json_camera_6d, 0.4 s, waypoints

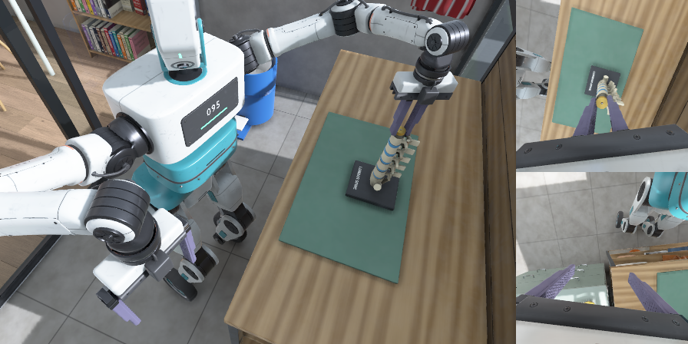R -173 205 608, -2 61 79, 60 -63 50, 128. L 377 -112 884, -2 61 79, 100 -1 4, 25. Base. Camera 889, 2 -61 -79
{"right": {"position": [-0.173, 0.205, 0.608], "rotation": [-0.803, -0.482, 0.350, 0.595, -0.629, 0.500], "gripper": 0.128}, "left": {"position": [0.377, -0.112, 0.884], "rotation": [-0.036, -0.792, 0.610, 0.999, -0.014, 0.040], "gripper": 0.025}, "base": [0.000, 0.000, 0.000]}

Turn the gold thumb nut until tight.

{"right": {"position": [-0.172, 0.204, 0.608], "rotation": [-0.803, -0.482, 0.350, 0.595, -0.629, 0.500], "gripper": 0.128}, "left": {"position": [0.376, -0.112, 0.884], "rotation": [0.796, -0.469, 0.382, 0.604, 0.640, -0.475], "gripper": 0.015}, "base": [0.000, 0.000, 0.000]}
